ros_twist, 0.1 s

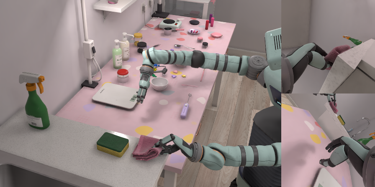R 799 -274 79, 21 11 -97, 63 75 21, 37, tips 12 15 104, 18 64 105, 3 64 105. L 935 140 178, 92 -24 -31, -25 24 -94, 0, tips 7 -32 103, 14 -46 106, 5 -38 53. Camera 1295 818 917, -34 -76 -56, -92 40 1

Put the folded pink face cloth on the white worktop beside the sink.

right_twist: {linear: {x: 0.000, y: 0.000, z: 0.000}, angular: {x: 0.00, y: 0.00, z: 0.00}}
right_gripper: {position: 0.037}
right_thumb: {thumb_x: 0.000, thumb_y: 0.000, thumb_z: 0.000}
right_index: {index_x: 0.000, index_y: 0.000, index_z: 0.000}
right_middle: {middle_x: 0.000, middle_y: 0.000, middle_z: 0.000}
left_twist: {linear: {x: -0.004, y: 0.018, z: 0.008}, angular: {x: -0.33, y: -0.33, z: -0.01}}
left_gripper: {position: 0.000}
left_thumb: {thumb_x: 0.000, thumb_y: 0.000, thumb_z: 0.000}
left_index: {index_x: 0.000, index_y: 0.000, index_z: 0.000}
left_middle: {middle_x: 0.000, middle_y: 0.000, middle_z: 0.000}
